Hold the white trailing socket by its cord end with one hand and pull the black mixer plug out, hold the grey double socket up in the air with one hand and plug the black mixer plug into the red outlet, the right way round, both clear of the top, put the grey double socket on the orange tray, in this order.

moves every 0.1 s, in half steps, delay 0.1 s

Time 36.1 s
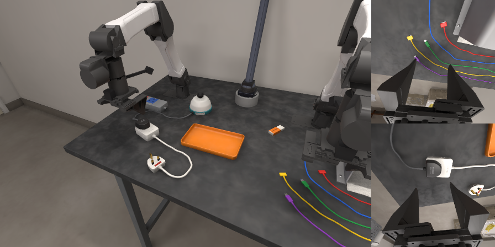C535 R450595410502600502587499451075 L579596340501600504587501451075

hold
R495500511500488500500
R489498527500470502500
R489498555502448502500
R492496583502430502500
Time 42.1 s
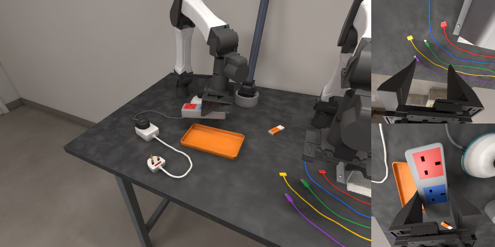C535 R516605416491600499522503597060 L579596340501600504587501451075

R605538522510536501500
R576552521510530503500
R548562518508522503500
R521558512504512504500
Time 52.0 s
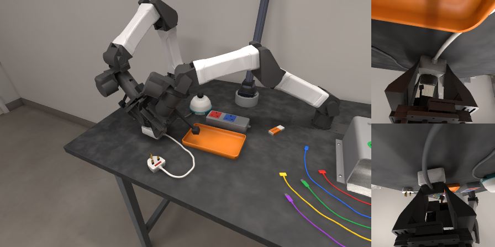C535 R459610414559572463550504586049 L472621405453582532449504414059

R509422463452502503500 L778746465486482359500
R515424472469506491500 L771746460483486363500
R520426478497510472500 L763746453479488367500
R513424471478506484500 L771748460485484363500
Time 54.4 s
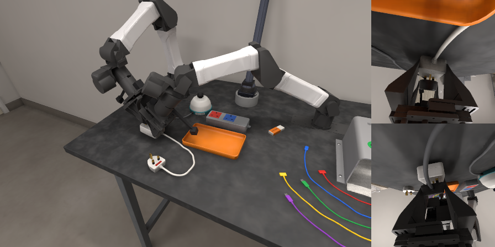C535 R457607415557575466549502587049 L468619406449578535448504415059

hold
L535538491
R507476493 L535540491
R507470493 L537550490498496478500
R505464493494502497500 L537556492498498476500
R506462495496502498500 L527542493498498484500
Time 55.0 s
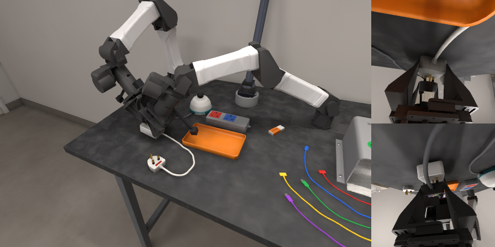C535 R458604414558574465549502587049 L468619407449579535448504415059

R504466498498500500500 L515524492499498492500
R500472498 L514526495
R500480498
hold
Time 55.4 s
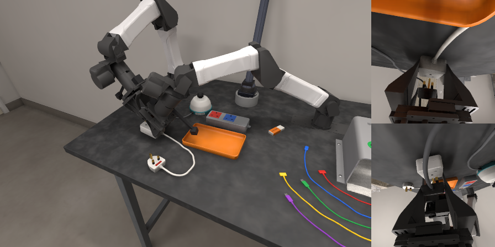C535 R458602414558574466550502587049 L469619407450579535448505415059

L511518493
hold
hold
L514526495499498492516
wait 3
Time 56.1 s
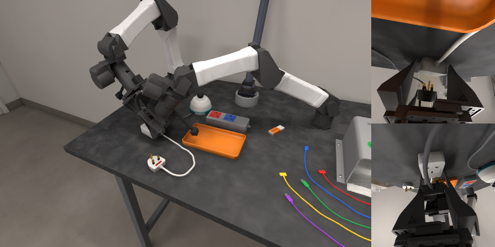C535 R458602414558574466549502587049 L469620407450579535448505415075

R500486498 L509510493
R496484504500500500500 L509494493500500498500
R493480509502498500500 L509474491500502500500
R485468509500498504500 L517456488
R483462508497500508500 L521438486
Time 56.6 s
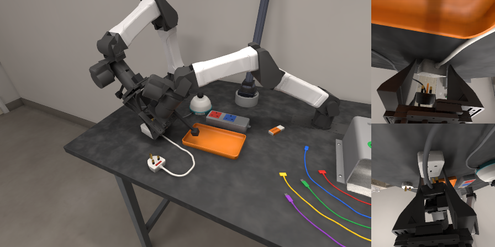C535 R458600416558574467549501587049 L470619406451580535448506415075

R492472505499498510500 L526428481502498504500
R506482501499496512500 L536428478502496502500
R514484499499494514500 L556442481501490492500
R524484496498490518500 L579462486502486482500
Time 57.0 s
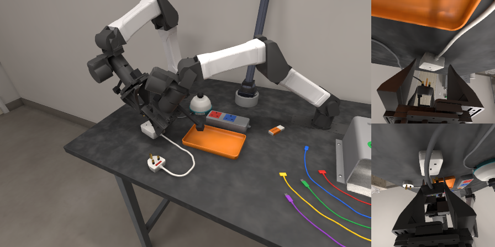C535 R457597416555577468548502588049 L475609402449579534450505414075

R534490501500488520500 L600480492502482476500
R543492504502486522500 L618488497501482474500
R553490509502482526500 L631488502502484476500
R566486514501476532500 L635482505500486482500
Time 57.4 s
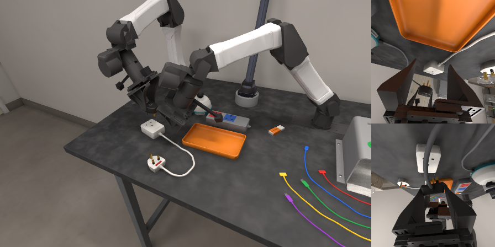C535 R464596416547584474538507592049 L494607402459586531460514410075

R579480525497470534500 L631476507497490490500
R586476534495466537500 L630478512496494498500
R587472548493462537500 L628482514494500505500
R582472556493462533500 L626490516495504511500
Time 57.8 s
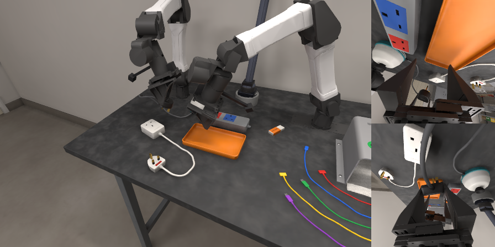C535 R480592421532593482514514598049 L520605404464589529464515408075

R563478552494468525500 L619500521494510517500
R542488542496476517500 L613510527494514519500
R523496528497486510500 L591518523494512519500
L566524522494510517500
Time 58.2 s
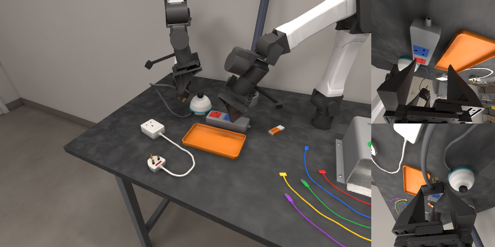C535 R492588429521596482490520597049 L545606409456585528456507410075

R501500510502498502500 L542528516
L523522508
L506512501
R501500506500500502500
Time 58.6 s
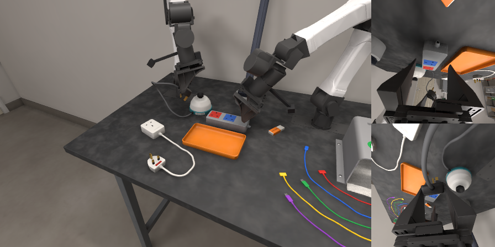C535 R493588429520596483489520597049 L550610411454584529454505411075

L500502500
hold
L498502500
L492516501
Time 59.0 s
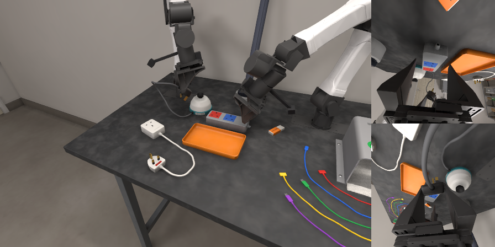C535 R493588429520596483489520597049 L551610411454584529454505411075

L484534500498500500500
L482548504
L487552507498500496500
L493548509
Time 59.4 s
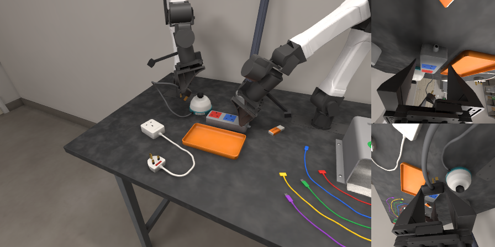C535 R493588429520596483489520597049 L547616411453584528454504411075

L497538506499500494500
L500526504
hold
hold
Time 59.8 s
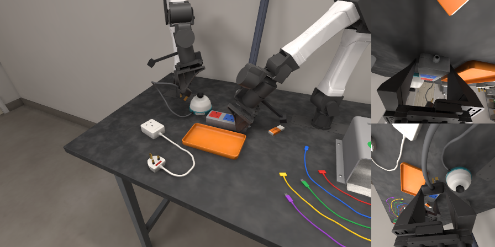C535 R493588429520596483489520597049 L547621412455585529453505412075

L500508500500500500460
L500508502500500500460
L502508502500500498460
L504508500500500498460
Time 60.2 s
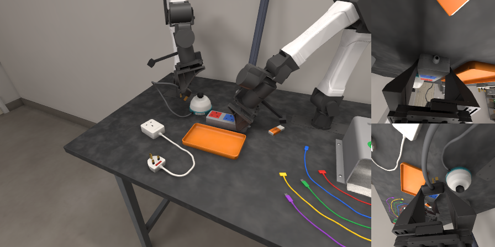C535 R493588429520596483489520597049 L546621412455584529453505412059

L502508502500500498490
L502508504500500498490
L504508502500500498490
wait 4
R514496501504492498500 L502486498498502502500
R530490495504482496500 L501462492496504504500
R551474483497472494500 L500442476489510507500
R564458474487466493500 L484426455479514512500
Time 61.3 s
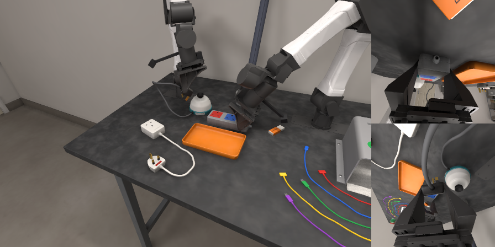C535 R496588429523596486482518597049 L549619412457586529452505413059

R563450470477464490500 L460422436467522513500
R552454475473468489500 L441426425457532512500
R528474479477480490500 L420430421453544513500
R509494485 L406436425455550510500
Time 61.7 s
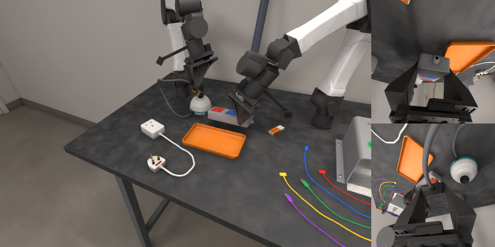C535 R506581425531593481464530588049 L543607400457589516437484424059

R501510488494496497500 L394438438459556510500
R499518492500498500500 L387436455465558513500
L387436473475556516500
R501508494 L392442486484548518500
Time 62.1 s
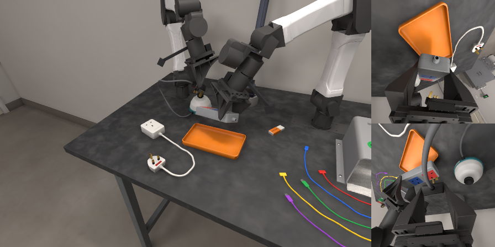C535 R506582424532592479462533587049 L521595390457589511414463465059

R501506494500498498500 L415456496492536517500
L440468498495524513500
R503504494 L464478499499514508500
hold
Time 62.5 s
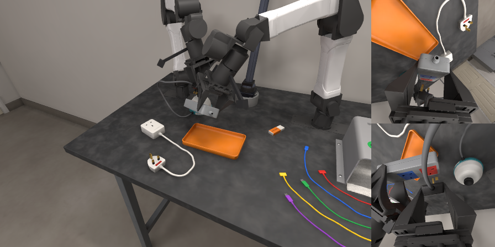C535 R506583423532593479462533587049 L510590390454587515412457482059

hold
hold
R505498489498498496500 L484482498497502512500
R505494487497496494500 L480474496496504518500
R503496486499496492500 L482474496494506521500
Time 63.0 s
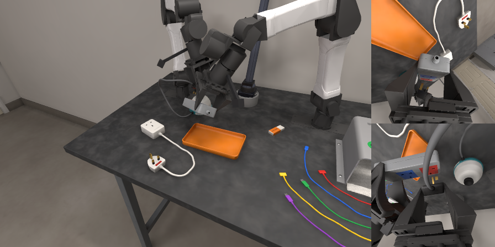C535 R506583423532592480462532587049 L509590390452587515412455483059

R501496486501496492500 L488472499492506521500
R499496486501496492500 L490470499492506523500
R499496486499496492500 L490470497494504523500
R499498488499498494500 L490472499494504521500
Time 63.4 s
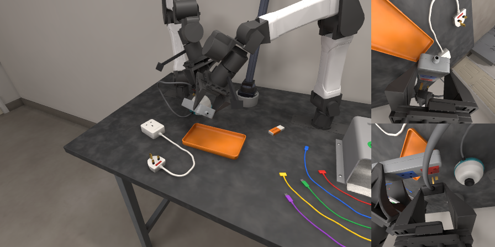C535 R505584421537591482462532587049 L508590390446583514416448487059

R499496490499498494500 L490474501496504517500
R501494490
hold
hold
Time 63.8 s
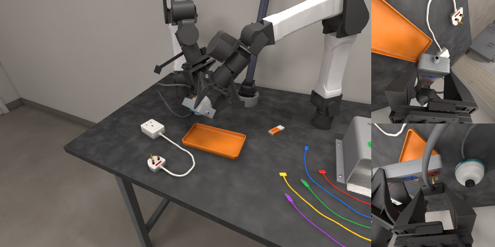C535 R504584421538591483462532587049 L509590390445582514417446488059

hold
R503492494496496498500 L488476499499500510500
R503492494494494501500 L488478501
R503492494494494501500 L488478499501498510500
R501492492494494501500
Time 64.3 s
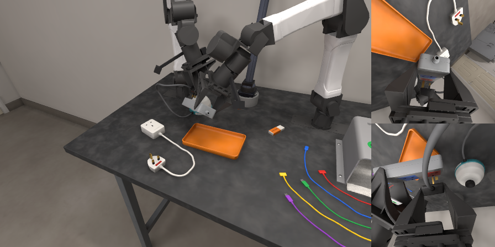C535 R504584421538591483461532586049 L509590390445582514417446488059

L488468501499498512500
L490458501499498514500
R504494496496498498500 L490454499498498516500
L490452501498500516500
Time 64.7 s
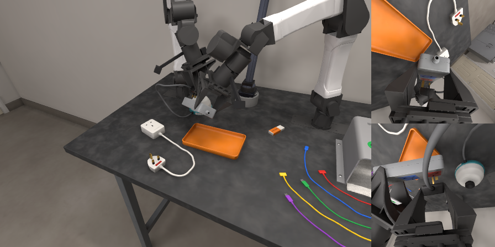C535 R504584420538591483459533585049 L509589390444582514417446487059

L490452499498500516500
R501492494 L490454501
R497490492498502502500 L488454505500502516500
R493488491503506506500 L488454505
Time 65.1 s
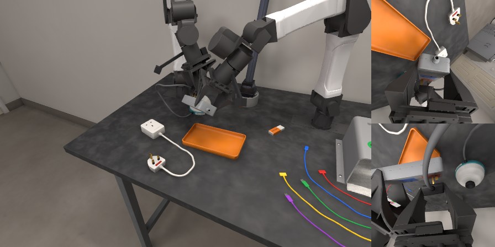C535 R504584420538591483459533585049 L509587390443581513418444487059

R487494485503510506500 L485456515502506516500
R482504480499508506500 L486462519506508516500
R480506480493502509500 L484458526508510515500
R478504480489498509500 L483454532510512517500
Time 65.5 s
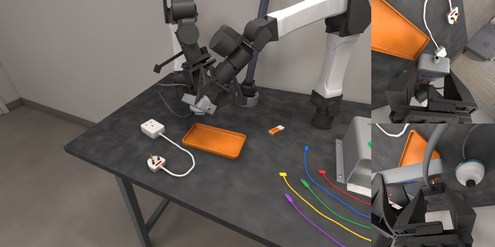C535 R504584419536592483462531587049 L509586391442580514419443488059

R474506480491500511500 L483454534
R474506480497506512500 L483454534
R474506480
hold
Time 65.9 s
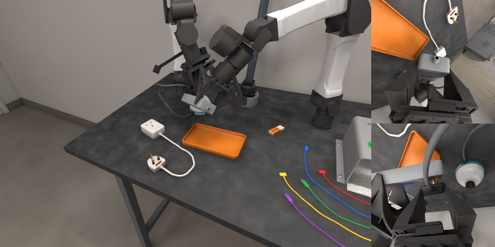C535 R503584419536592483461531587049 L509586391442580513419443488059

hold
R489498489497502506500 L486464517503506514500
R500492496496500500515 L488472503499502510500
R502492496 L488474501
R500492496496500500500 L488474503499502510500
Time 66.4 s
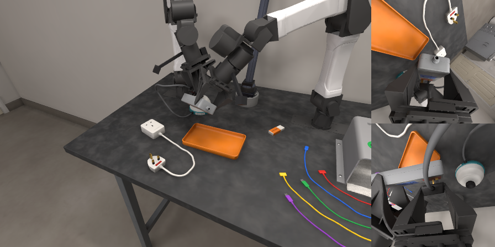C535 R504584419537592484460531586064 L509586390442580512419443488059

R497492494
L488474503
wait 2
R502482500494502501500 L488476501503500510500
R507474505492504503500 L490482497507496507500
R510470503486508503500 L495494492516488500500
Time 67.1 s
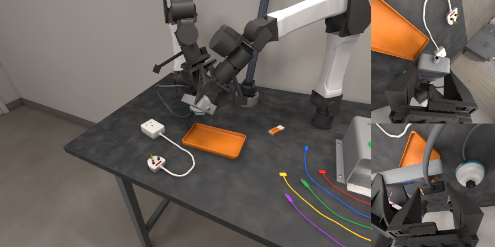C535 R504582420536592481462533586064 L509587390442581513418444485059

R512470497478512506511 L502508480525478492500
R509472487465516507500 L510524463538466482500
R507482485459522508500 L518532454550456477500
R502490480456528506500 L526532461558448474500
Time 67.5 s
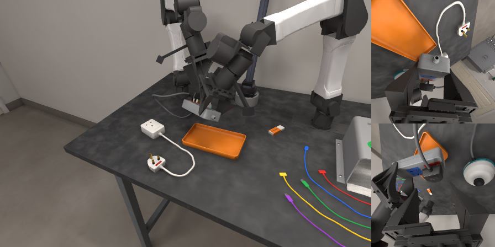C535 R506577418529587460468548582075 L514595384453586520417464457059

R501494474456534504500 L530524475562446474500
R499500470456538502500 L532512497566448474500
R501504470458542500500 L529500511568450475500
R501514472460544498500 L524484524566454478500
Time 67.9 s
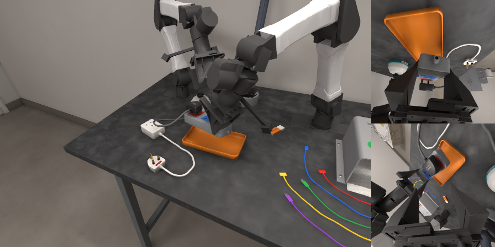C535 R506577411511569429489572568075 L525601383463582544439514422059

R502524476461542496500 L517472527563458482500
R502532484465540495500 L508466525555464487500
R505534491471536495500 L504466520545472490500
R503534494478526496500 L497470512532482495500
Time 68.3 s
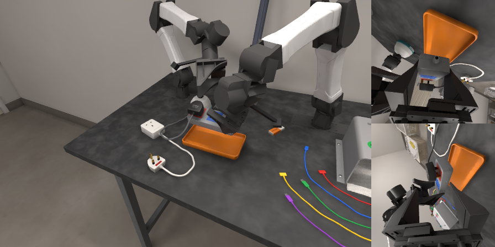C535 R507582408493551414507586550075 L529597388463571560461547421059

R499532494486518499500 L491476507520488502500
R495526492 L488480503
R495522490498504502500
R495516492
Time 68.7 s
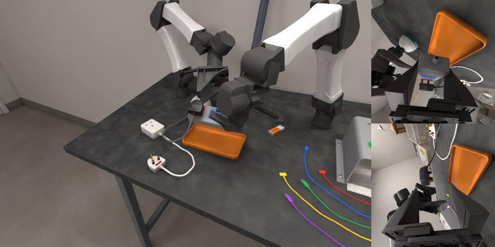C535 R507585407488547412510588546075 L529597388462569562464551422059

hold
hold
hold
R499502494500500498500
R499496486498500496500
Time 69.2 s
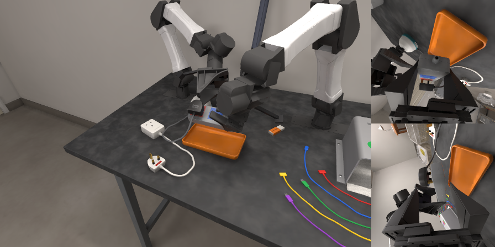C535 R506586406488546412511588545075 L529597388462569562464551422059

R498498478498500496500
R495502472498500496500
R495510470
R495518468500500498500
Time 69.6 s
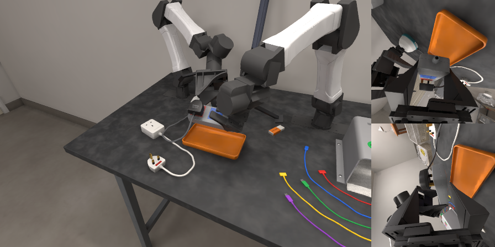C535 R505587402488546412513589545075 L529597388462569562464551422059

R494522462
R492522457
R494516460500500502500
R497510470
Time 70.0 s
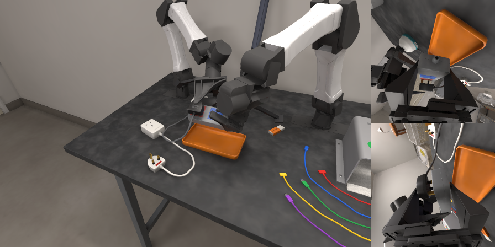C535 R503591395487547413513588546075 L529597388462569562464551422059

R502500478
hold
R503492490
R503492492498500498460
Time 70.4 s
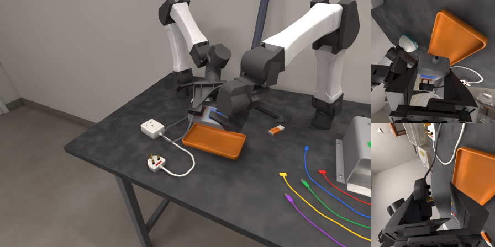C535 R503592394487547413512588546075 L529597388462569562464551422059

R503492492498500498460
R503492492498498498460
R503490492496500498460 L490486499505498506500
R503488490494502497460 L490488499
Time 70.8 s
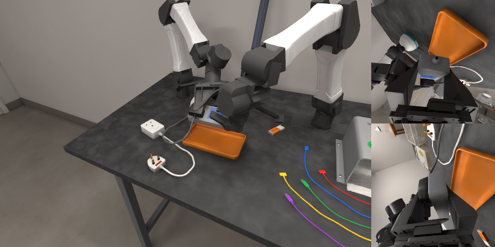C535 R503593394487548413511588547052 L529596389462568563465552422059

R501488490494502497460
R501490490496502496460
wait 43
R501492492
R502500498
R503508506496504496500
R501510506
hold
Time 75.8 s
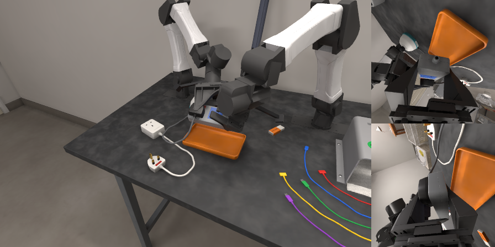C535 R504593394487547413511588546051 L529596389462568562465552422059

hold
hold
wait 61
R498508504500504498524
hold
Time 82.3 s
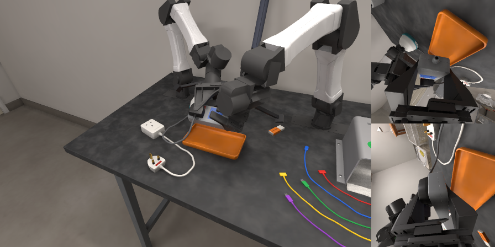C535 R504593394487547413512588546074 L529596388462568562465552422059

hold
hold
R499506510
R495500529504504504500 L488488499
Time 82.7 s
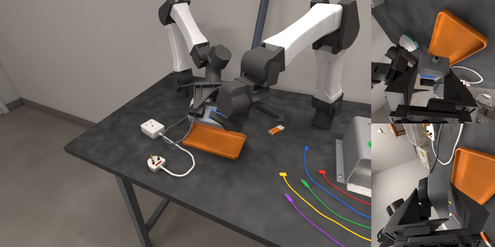C535 R504593395487547413512588546075 L529596388462568562465552422059

R495488551507504505500 L488488497501500508500
R502462566502502502500 L485486495497500510500
R511442571496502498500 L483492492491502515500
R514428567494500499500 L479502488478504518500
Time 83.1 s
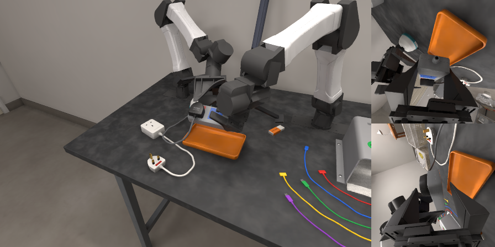C535 R504588406485549414511587548075 L529597388462569561464550421059

R513426551494498497500 L479512490464508524500
R507440531 L482514498453514529500
R502460518496500496500 L484516500449518531500
L486518501453516531500
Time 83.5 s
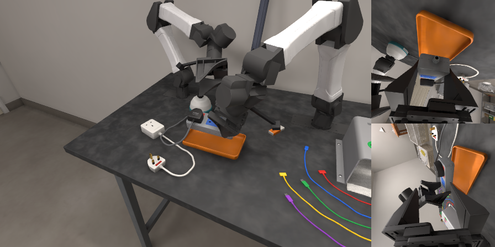C535 R506578413487547413511588546075 L527604387458579544454522414059

L488518501464512526500
R500488502 L490510503478508518500
L488502501487506513500
hold
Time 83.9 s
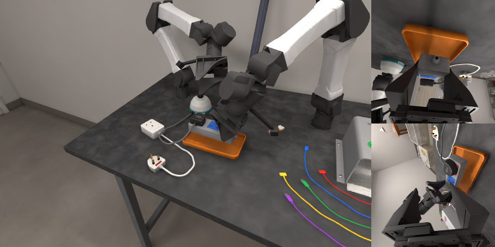C535 R506578413487547413511588546075 L528611387455583533448506415059

hold
hold
L480498498497502512500
L480516498499500510500
L484528502
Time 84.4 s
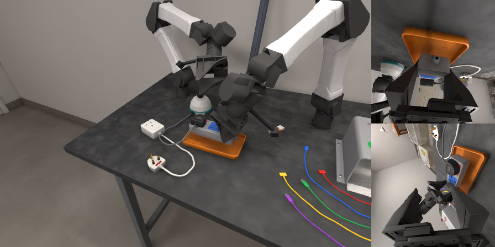C535 R506578413487547413511588546075 L528613387454583533449506414059

L488532505
L492528505500500504500
L490520505
L488510503
